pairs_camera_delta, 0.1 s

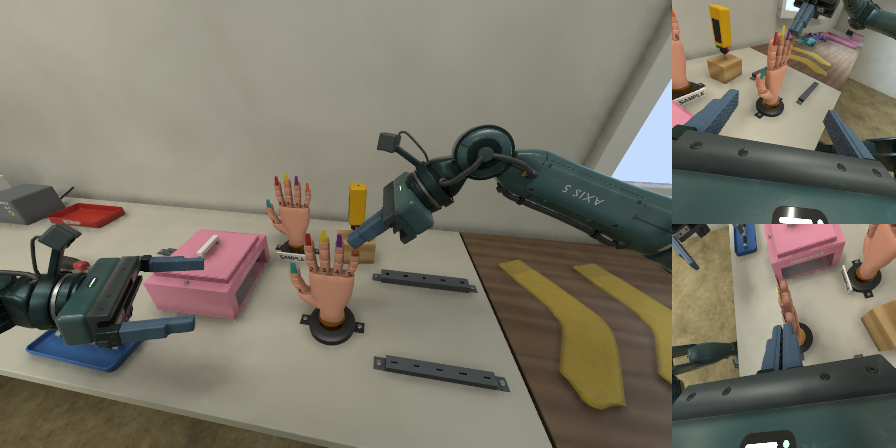R 34 24 409, -70 54 47, 17 -52 84, 1. L -212 97 367, 92 2 38, 32 50 -80, 110. Base. Camera 476, 0 -85 -53

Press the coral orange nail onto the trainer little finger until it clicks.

R: position x=+0 y=+0 z=+3 grip=-1
